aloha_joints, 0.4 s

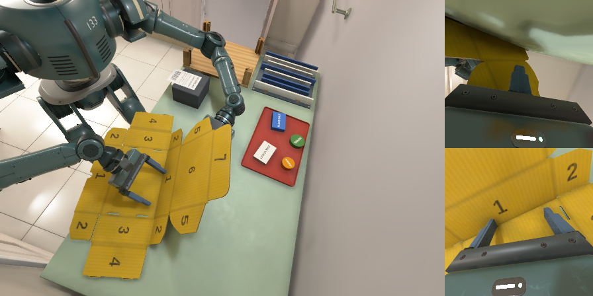R joints 75 43 -86 115 -141 57 -124, 536 -83 880, 67 33 -67, 44 -90 0, 100. L joints 65 43 -71 80 142 -47 103, 566 81 924, 18 -94 -28, 98 18 0, 0. Torso joints 316. Base. Camera 804 -179 1554, -28 44 -85, 72 68 12
[1.137, 0.756, -1.237, 1.391, 2.475, -0.825, 1.798, 0.00, 1.303, 0.759, -1.494, 2.000, -2.461, 1.000, -2.158, 0.90, 0.316, 0.000, 0.000, 0.000]

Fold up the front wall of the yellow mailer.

[1.137, 0.757, -1.239, 1.394, 2.474, -0.820, 1.800, 0.00, 1.277, 0.947, -1.492, 2.188, -2.479, 0.926, -2.192, 0.90, 0.316, 0.000, 0.000, 0.000]
